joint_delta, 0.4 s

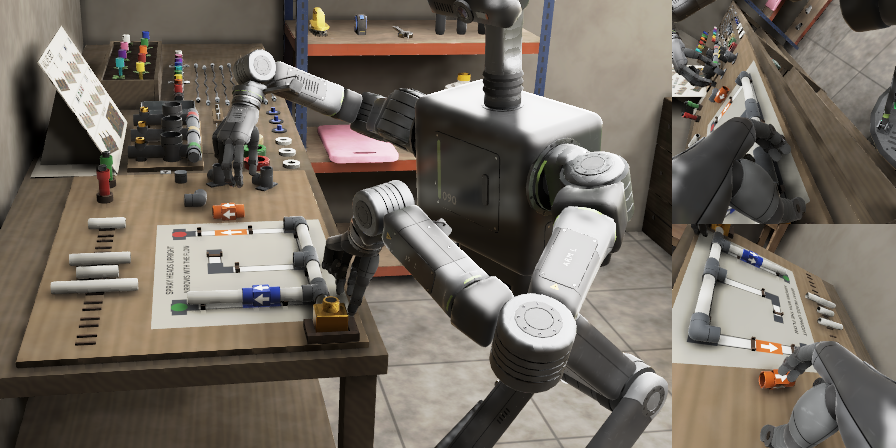R joints 126 123 -96 114 110 -88 -38, 241 -496 948, -2 5 -100, 82 57 1, 61, tips 15 9 125, 24 85 125, 7 85 125, -10 40 66, -21 39 59. L joints 74 30 -70 126 86 -70 -29, 310 -24 895, 19 -8 -98, 43 90 1, 52, tips 14 -13 125, 24 -80 126, 6 -80 125, -10 -40 66, -22 -39 59. Torso joints 227. Base. Camera 1094 1047 1571, -53 -76 -38, -82 57 2

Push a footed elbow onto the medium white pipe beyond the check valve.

R489593576416475427395499t500500500i500500500m500500500r500500500l500500500 L501499501501500499501499t500500500i500500500m500500500r500499499l500500500 B500500500
